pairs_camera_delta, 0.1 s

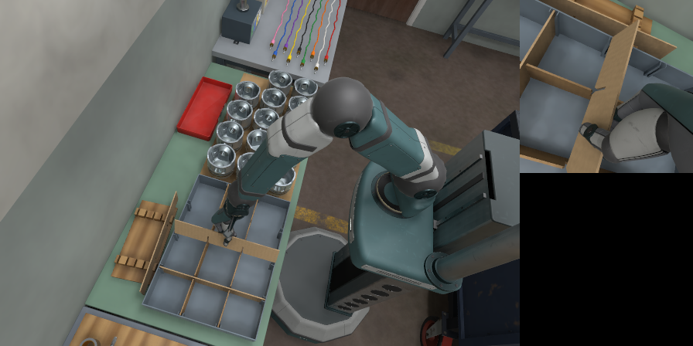R -85 195 997, 26 76 60, -78 -20 60, 0, tips 41 50 118, 19 36 113, 5 43 114. Base. Camera 1069, 12 -49 -86

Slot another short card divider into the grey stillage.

position x=+0 y=+4 z=+7 rotation rx=+0.0 ry=-0.1 rz=+0.3 thumb thumb_x=-6 thumb_y=+3 thumb_z=+0 index index_x=+0 index_y=+1 index_z=+1 middle middle_x=+0 middle_y=+0 middle_z=+0 | base forward=+0 left=+0 turn_left=+0.0
